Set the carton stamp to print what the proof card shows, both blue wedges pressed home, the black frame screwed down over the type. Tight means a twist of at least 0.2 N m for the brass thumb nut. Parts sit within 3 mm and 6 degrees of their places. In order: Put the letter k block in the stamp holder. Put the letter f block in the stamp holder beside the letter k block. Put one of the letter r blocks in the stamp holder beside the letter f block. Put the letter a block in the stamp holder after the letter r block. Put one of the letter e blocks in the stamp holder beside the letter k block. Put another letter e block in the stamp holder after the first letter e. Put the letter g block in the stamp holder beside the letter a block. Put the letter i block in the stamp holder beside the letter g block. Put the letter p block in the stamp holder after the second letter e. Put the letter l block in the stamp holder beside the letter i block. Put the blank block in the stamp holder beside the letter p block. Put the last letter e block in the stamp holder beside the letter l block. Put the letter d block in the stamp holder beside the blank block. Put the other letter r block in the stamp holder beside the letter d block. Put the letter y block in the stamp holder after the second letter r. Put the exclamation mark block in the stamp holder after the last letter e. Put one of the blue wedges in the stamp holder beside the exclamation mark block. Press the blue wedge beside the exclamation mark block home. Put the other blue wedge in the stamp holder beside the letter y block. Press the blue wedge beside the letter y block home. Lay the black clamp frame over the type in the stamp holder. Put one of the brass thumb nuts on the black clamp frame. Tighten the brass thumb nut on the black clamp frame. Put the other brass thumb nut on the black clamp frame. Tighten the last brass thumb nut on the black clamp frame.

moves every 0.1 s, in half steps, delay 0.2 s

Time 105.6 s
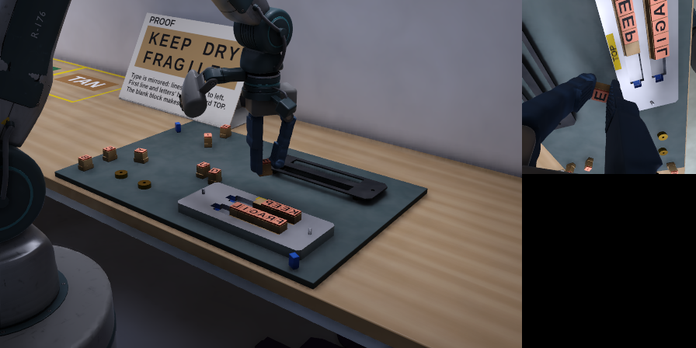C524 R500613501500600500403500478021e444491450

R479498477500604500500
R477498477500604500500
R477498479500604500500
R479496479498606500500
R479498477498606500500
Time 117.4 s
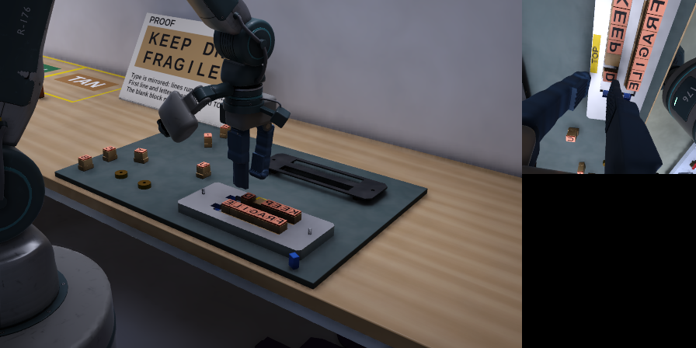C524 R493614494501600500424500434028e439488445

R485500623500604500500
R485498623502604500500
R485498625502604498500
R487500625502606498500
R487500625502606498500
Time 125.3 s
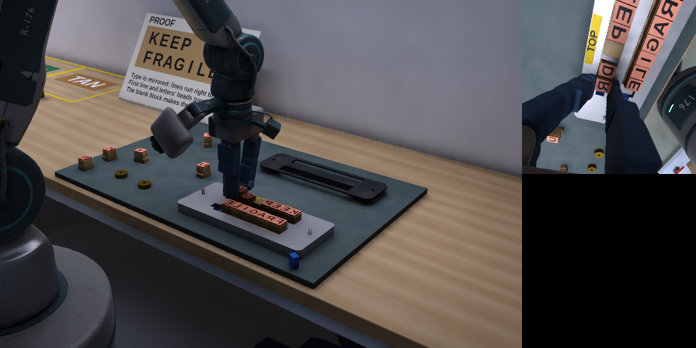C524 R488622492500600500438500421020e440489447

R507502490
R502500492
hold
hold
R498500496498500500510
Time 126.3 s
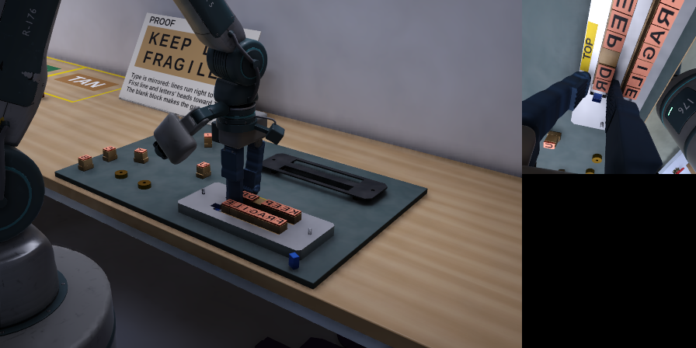C524 R490624490500600500438500421028e441489447

R494492500
R496480500
R494464504500496500500
R477448521502478500500
R455444543502456500500
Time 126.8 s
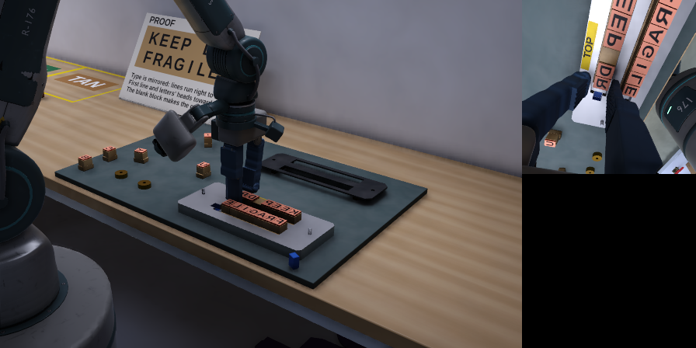C524 R490622490500600500439500421028e441489447

R434462568500434500500
R419486583500420502500
R413498589500414502500
R413498589500412500500
R413498589502412502500
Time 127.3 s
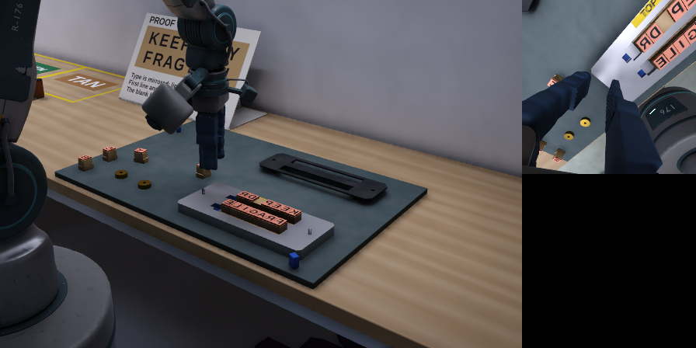C524 R475613506500600500487500401028e432486447

R413500589502412502500
R413500589502412502500
R415502589502414502500
R421514582502424502500
R430526572502436502500
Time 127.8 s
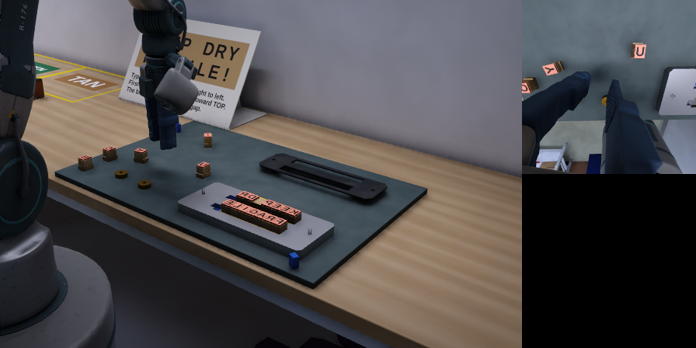C524 R452613530501600499564499423028e426489459

R451530549502456502500
R472526528502476502500
R491514510
hold
R500498498
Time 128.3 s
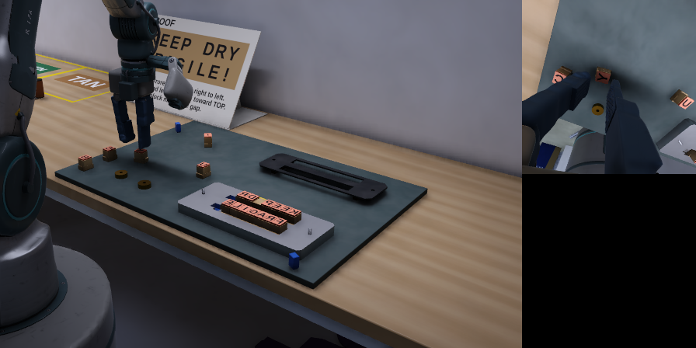C524 R438619545500600499590499457028e422496472

R500498498502500500500
hold
hold
hold
hold
hold
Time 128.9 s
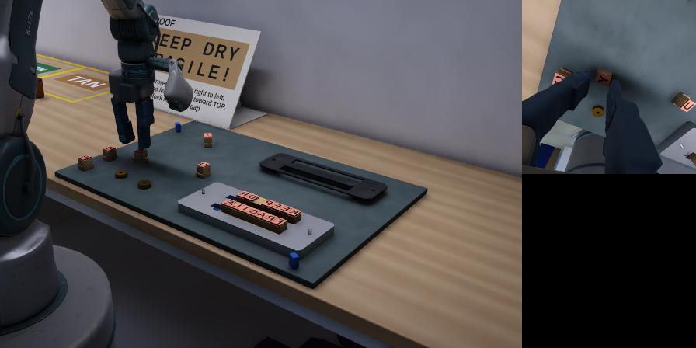C524 R438620545500600500590500457028e422496472

R500496496
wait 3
R502512496
R502524496
R502530496
R500526496
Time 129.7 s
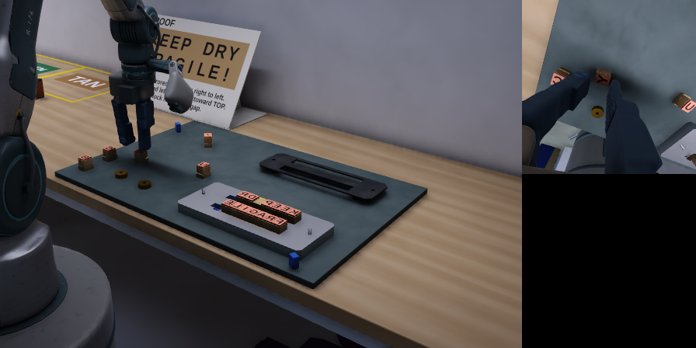C524 R438621545500600500590500457028e422496473

R498516496
R498504498
hold
R500496498500500500472
hold
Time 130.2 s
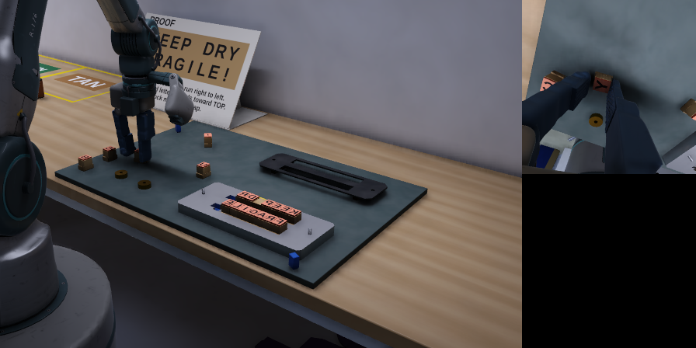C524 R438626545500600500590500457028e423498476

hold
hold
hold
hold
R500482498
R502464496
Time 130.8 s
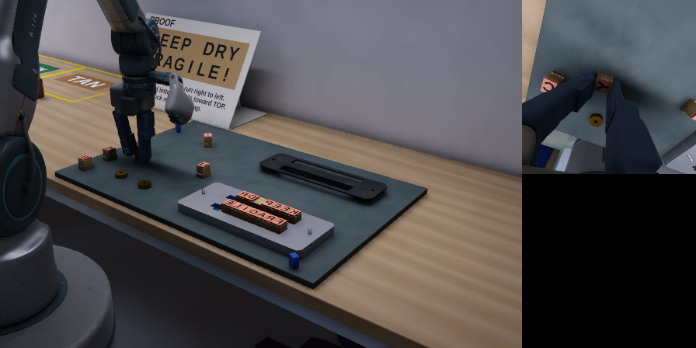C524 R438626545500600499590500457021e423498476

R507436490502506500500
R517420481500518500500
R543436452500546500500
R566468428500572500500
R581490413498584500500
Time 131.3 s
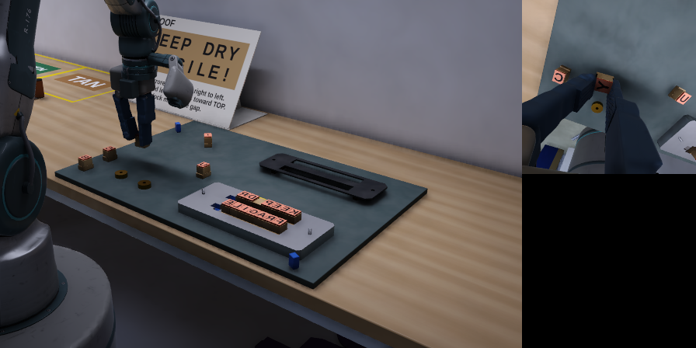C524 R440615543500600500587500451021e422493468

R583496411498586500500
R581498411498588500500
R581498411498588498500
R583498411496588498500
R583498411496586498500
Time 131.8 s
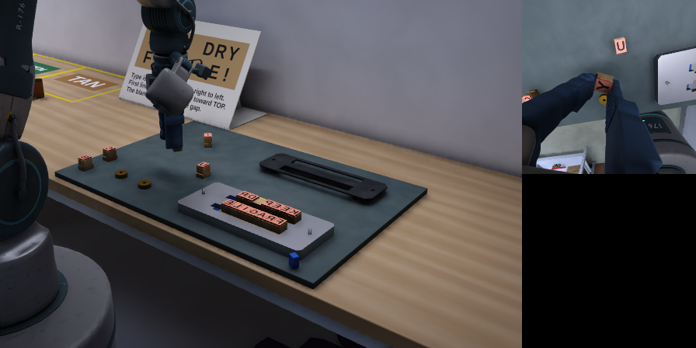C524 R460611522499600501531501405021e427488454

R581500413498584500500
R575504418498580498500
R558518435498562498500
R536532458498542498500
R517538479498520498500
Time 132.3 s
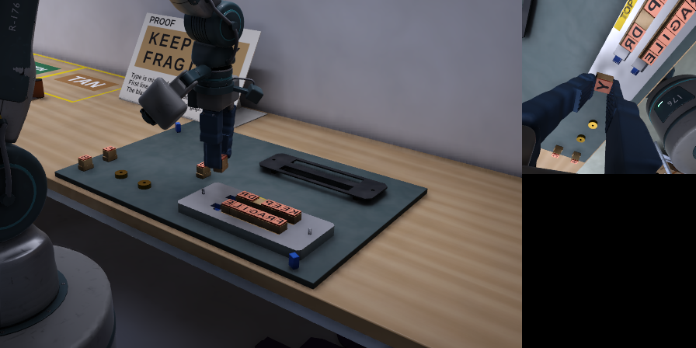C524 R481611499499600501455500411021e433486444

R506532492
R500518498
R498506500500500500500
hold
hold
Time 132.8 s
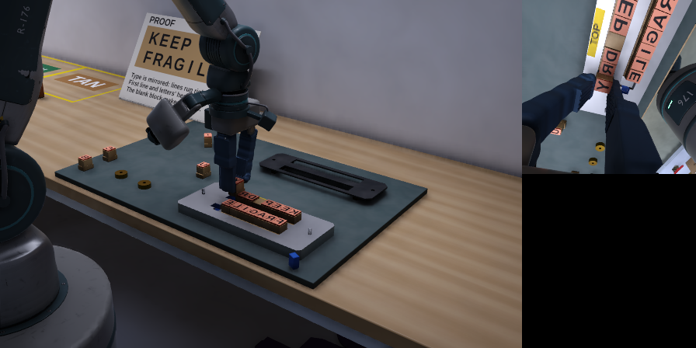C524 R487619493500600500439500421021e438488446

hold
hold
hold
R496498500
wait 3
R500504496
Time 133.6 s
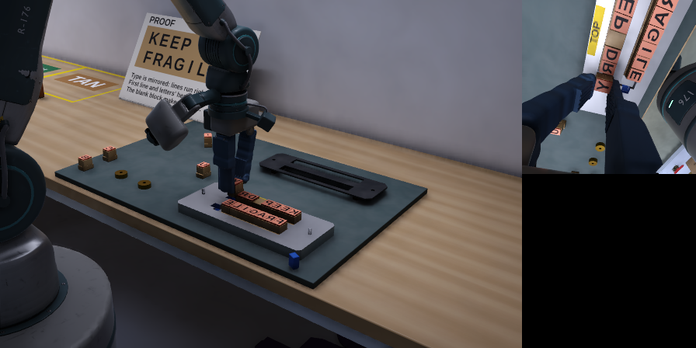C524 R486619493500600500439500421021e438488446

R502510494
R502514496
R500514498
R498512496
R498510496
R498506496
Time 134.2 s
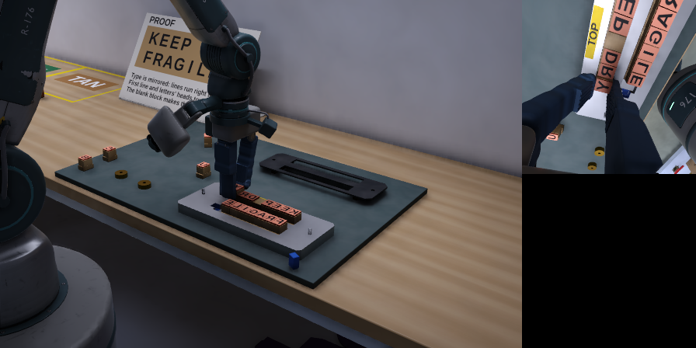C524 R487622493500600500439500421021e440489448

hold
hold
R496498496500500500510
R496498496500500500507
hold
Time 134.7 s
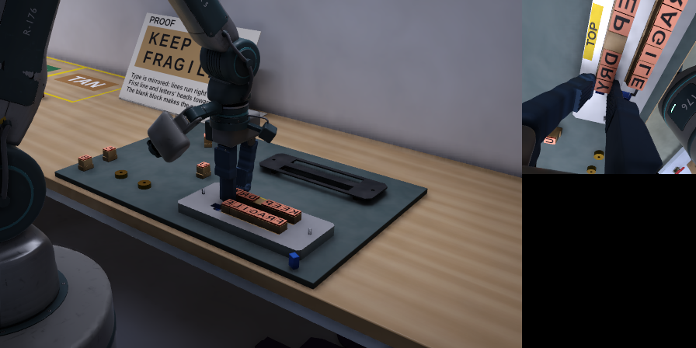C524 R487624493500600500439500421021e440489448

hold
hold
hold
R496494500
R496482500
R496466504500504500500
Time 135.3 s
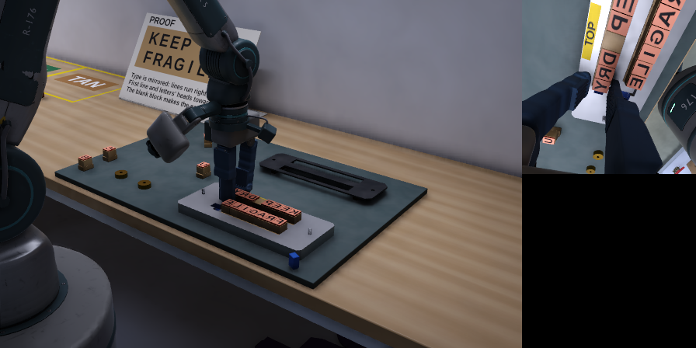C524 R487624492500600500439500421028e440489448

R493450526500524500500
R487444553500546500500
R481460585498572500500
R476484607498590500500
R473500617500598500500
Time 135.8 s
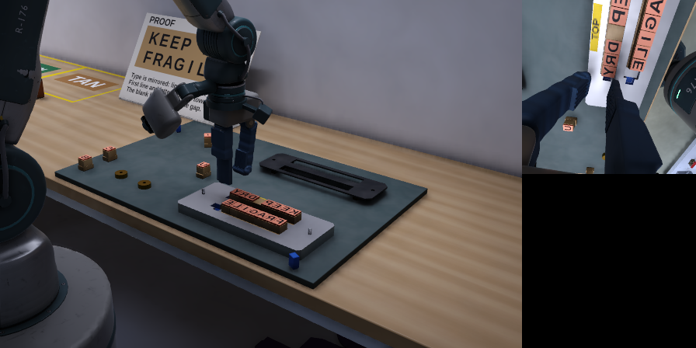C524 R485615498500600500426500433028e436487446

R473500617502600500500
R473498615502600500500
R473498617502600500500
R473500619502600498500
R473500617502600498500
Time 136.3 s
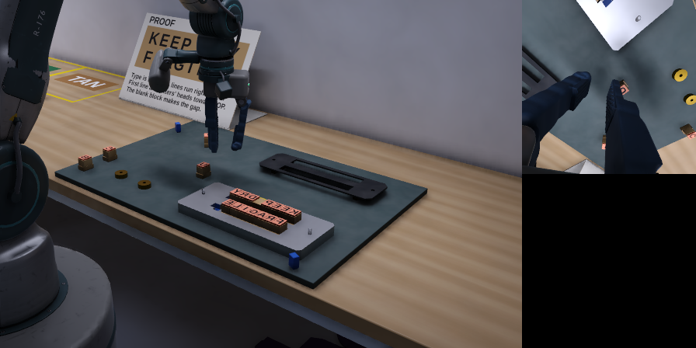C524 R479613528500600499401500515028e437494463

R473500617502600500500
R473502615502598500500
R476514607502588498500
R479526591502574498500
R486530561504550500500
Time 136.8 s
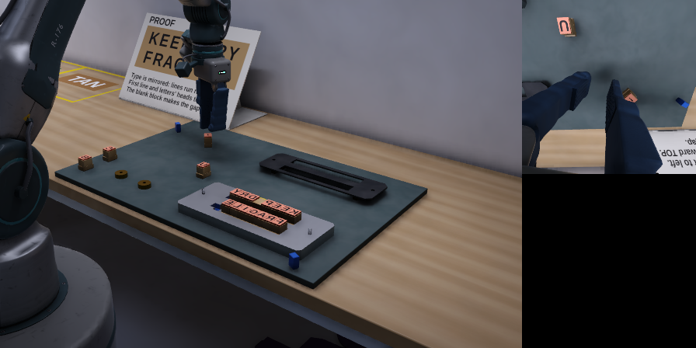C524 R472613560500600498453501588028e437507482

R494526534504528500500
R497514512
hold
R500498498
hold
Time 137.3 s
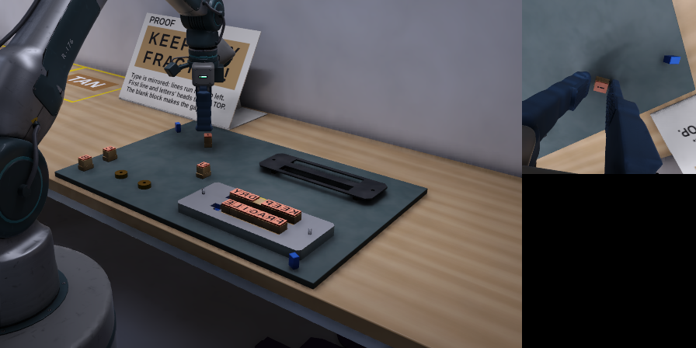C524 R469619575500600499493501600028e438517493

R502498498500500500500
hold
R500504496
R500514496
R500524496
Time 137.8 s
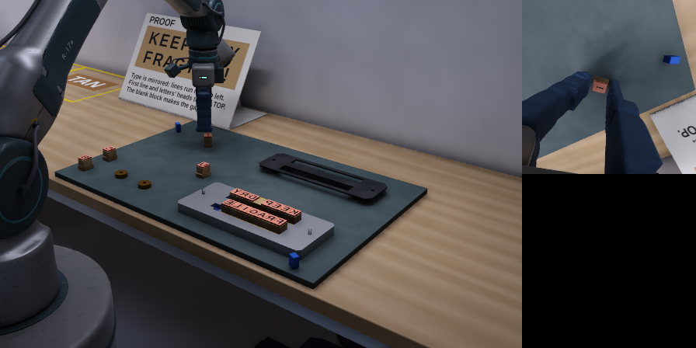C524 R469620575500600500492500600028e438517493

R500528498
R500520498
R500508496
hold
hold
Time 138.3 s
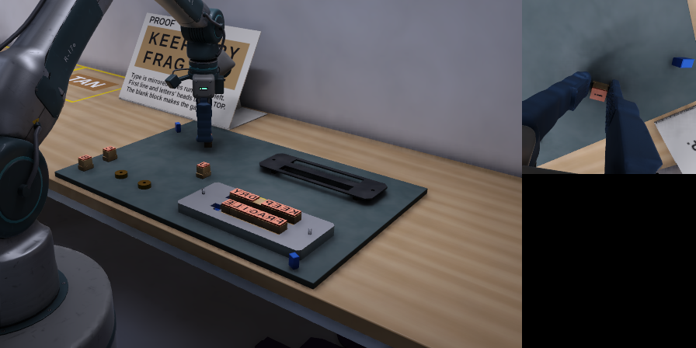C524 R469626575500600500492500600028e438520495

hold
R500498498500500500473
hold
hold
hold
hold
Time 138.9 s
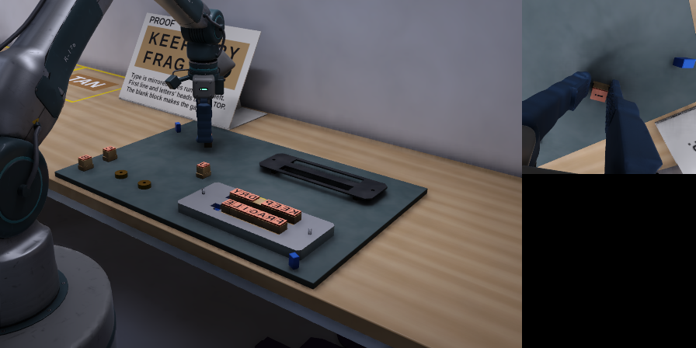C524 R469626575500600500492500600027e438520495

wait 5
R500496496
hold
hold
R500498496
hold
R500494496
R500482496
R502464496
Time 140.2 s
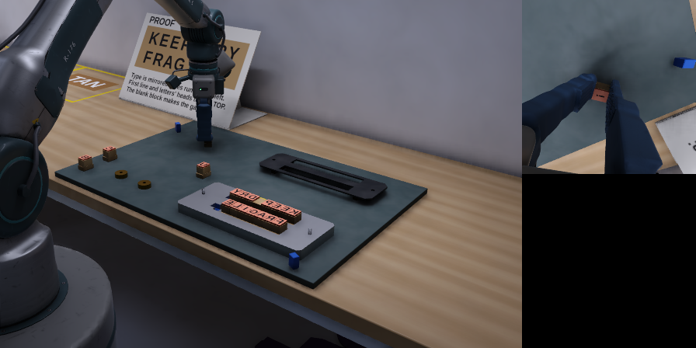C524 R469626575500600500492500600020e438519495

R503434486500502500500
R506418468500508500500
R510434430500516500500
R516470395500526500500
R521490377500530500500
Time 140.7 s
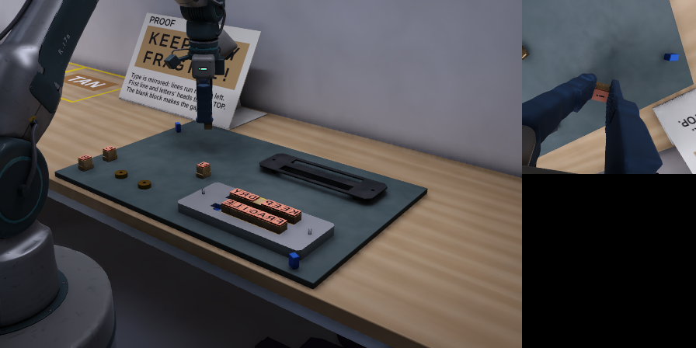C524 R470612570500600500496500600020e437513489

R523496375498530500500
R521498377498530500500
R521498377498530500500
R521496375498530500500
R521498375496530500500
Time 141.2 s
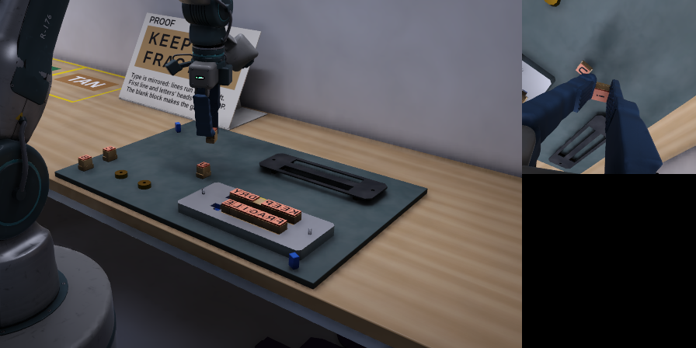C524 R475610539500600501523499597020e436497469

R521498375496530500500
R521498377498530500500
R521498379498530500500
R521502387498528500500
R515518413498522500500
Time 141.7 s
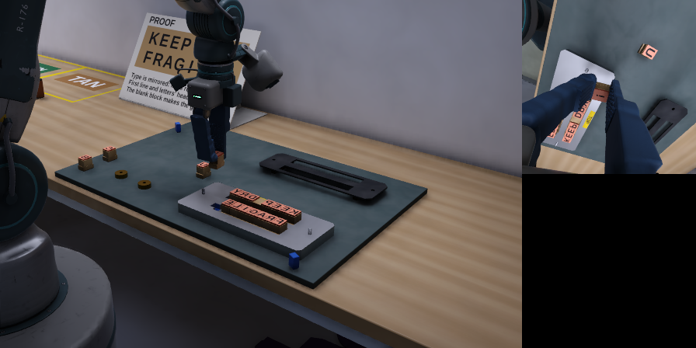C524 R480610506500600501549499587020e434487449

R509532442496514498500
R504538472496508498500
R501534490
R500520498
hold
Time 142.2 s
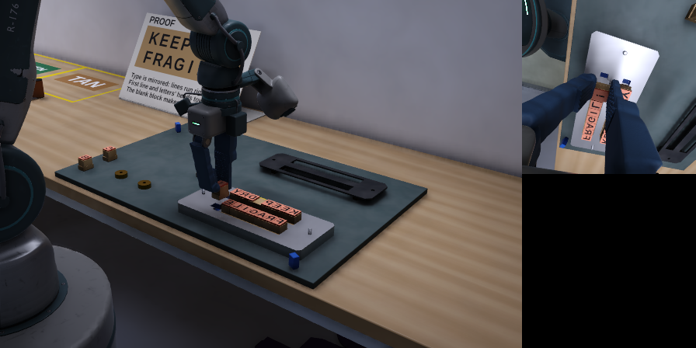C524 R483617489500600500562500578020e434486442

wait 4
R498498500
hold
R498498500
R498498500
hold
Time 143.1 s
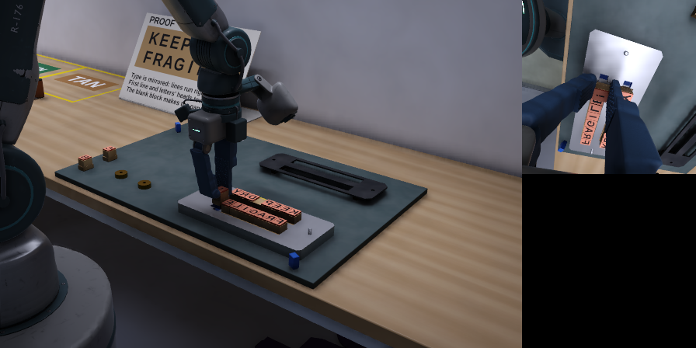C524 R483619489500600500562500579020e435486443

hold
R500504498
R502512496
R502514496
R500514496
R500512496
R500512498
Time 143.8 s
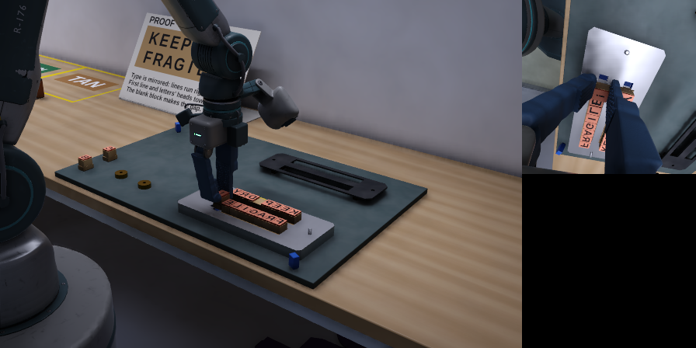C524 R484621489500600500562500579020e437487445

R498506498
hold
hold
R498500498500498500510
R498500498500498500508
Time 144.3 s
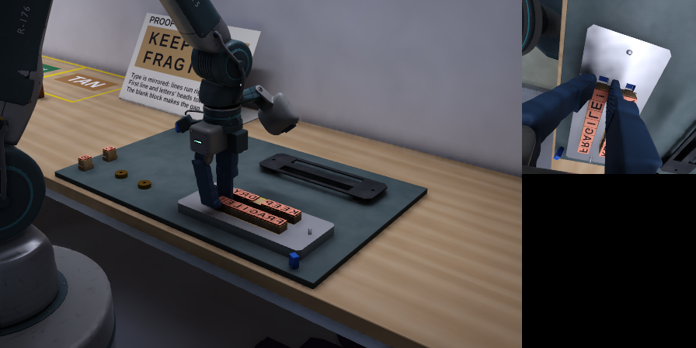C524 R484624489500600500562500579020e438488446

hold
hold
hold
hold
R500496500
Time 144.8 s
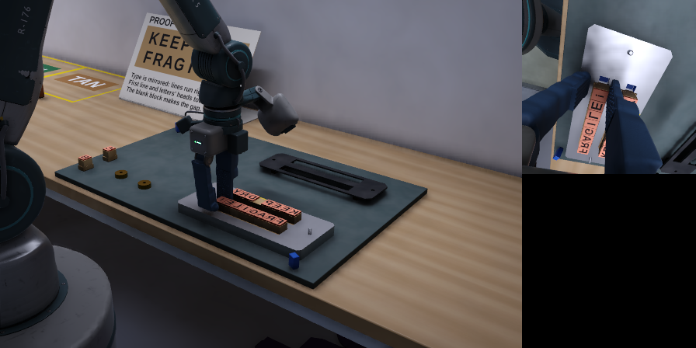C524 R484624489500600500561500579028e438488446

R500496502
R500488504
R498472502
R507458482500488500491
R527452453500466500500
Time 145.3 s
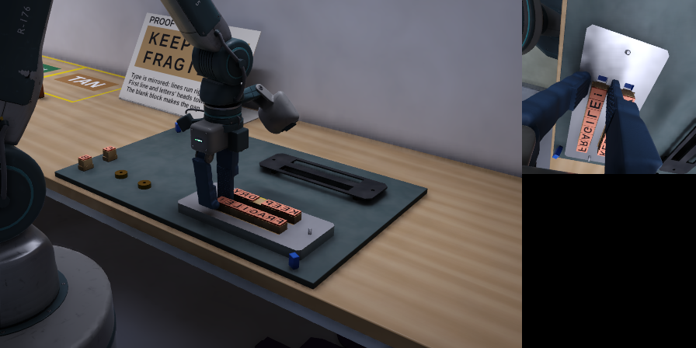C524 R484623489500600500561500579028e438488446

R544462424500444502500
R558480405500426502500
R564494396502418500500
R564500392500416500500
R562504395498420498500
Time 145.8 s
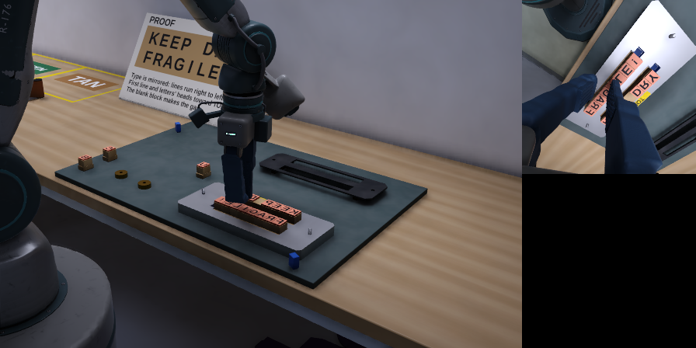C524 R494614472500600500520500598019e435485436

R558514401498428498500
R547520421498448500500
R531524448498472500500
R513518475498488498500
R503508490
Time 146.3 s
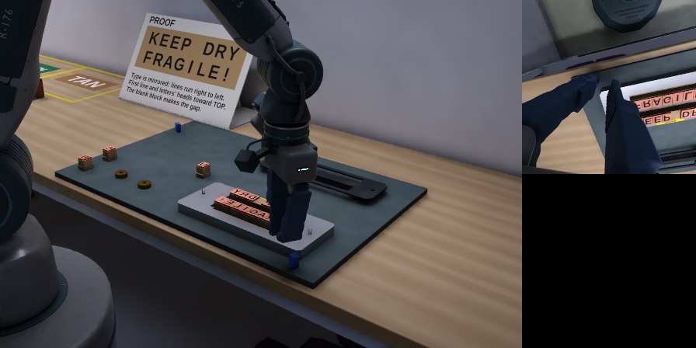C524 R509618448499600501460499592019e443486429

hold
hold
hold
R498512500
R496528500500498500500
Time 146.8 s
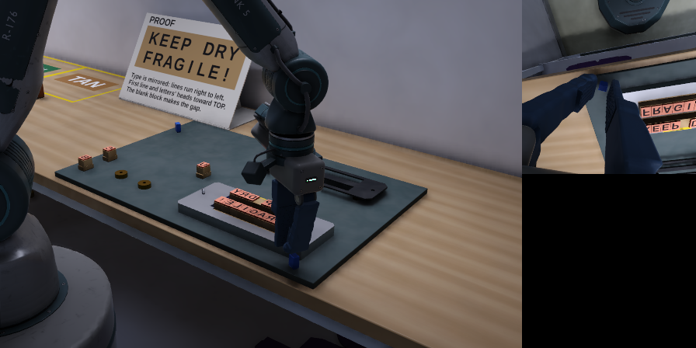C524 R510620446500600500457500590019e446487429

R496534500
R498530500
R498518498
hold
hold
